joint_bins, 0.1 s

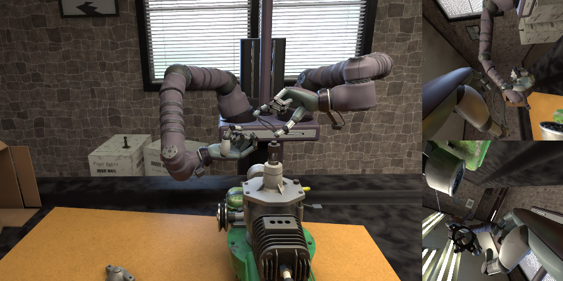R joints 27 63 16 67 61 103 68, 606 -128 1037, 5 58 81, -33 78 -53, 16, tips 15 19 121, 16 65 122, 7 35 79, -9 32 70, -22 32 62. L joints 22 65 66 66 6 69 -141, 664 -80 1070, 30 -84 -46, 82 47 -33, 61, tips 15 11 140, 15 -94 140, 7 -36 70, -9 -35 61, -22 -34 55. Torso joints 522. Camera 1528 -204 1316, -95 -4 -32, -3 100 -3

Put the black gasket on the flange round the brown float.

130 129 128 126 127 130 128 35 128 128 128 128 128 128 128 128 128 128 128 128 128 128 128 127 123 124 133 128 116 135 103 128 128 128 128 128 128 128 128 128 128 128 128 128 128 128 128
